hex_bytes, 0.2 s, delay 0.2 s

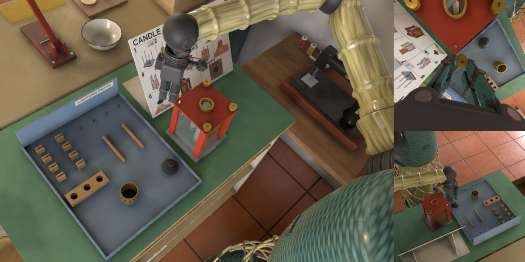R 55 797 611, -1 100 -1, -26 -1 -97, 23. Base. Camera 1056, 14 85 51, 99 -17 0

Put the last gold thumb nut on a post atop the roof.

8117F184B7F78037DBDFA800800800
